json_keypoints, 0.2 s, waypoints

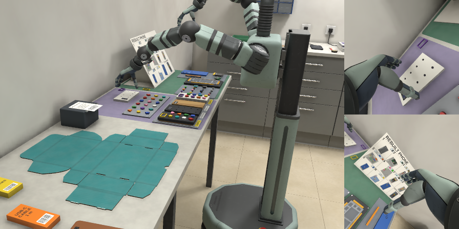R 487 -282 329, 0 0 -100, 100 0 0, 81, tips 13 -10 103, 18 89 104, 3 90 105, -11 90 102. L 685 127 56, -1 -2 -100, -100 3 1, 81, tips 12 11 103, 17 -89 104, 3 -90 105, -11 -90 102. Base. Camera 23 1685 557, 24 -90 -36, -96 -27 4
{"right": {"points": [487.1, -281.8, 449.2, 436.5, -281.6, 329.3, 537.1, -281.7, 329.1], "thumb": [12.5, -10.3, 103.3], "index": [17.8, 89.0, 104.3], "middle": [3.3, 89.6, 105.3], "ring": [-10.6, 89.9, 102.2]}, "left": {"points": [686.3, 129.1, 175.6, 634.6, 128.6, 56.2, 735.1, 125.7, 55.1], "thumb": [12.3, 10.6, 103.2], "index": [17.4, -88.8, 104.3], "middle": [3.2, -89.6, 105.2], "ring": [-11.0, -90.2, 101.7]}, "base": [0.0, 0.0, 0.000]}

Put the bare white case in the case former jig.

{"right": {"points": [487.3, -280.3, 448.9, 436.8, -280.2, 328.9, 537.4, -280.2, 328.8]}, "left": {"points": [689.9, 128.0, 155.7, 638.9, 126.1, 35.9, 739.5, 126.5, 35.4], "thumb": [12.3, 10.6, 103.5], "index": [17.3, -88.2, 104.4], "middle": [3.2, -89.2, 105.1]}, "base": [0.5, -0.3, 0.000]}
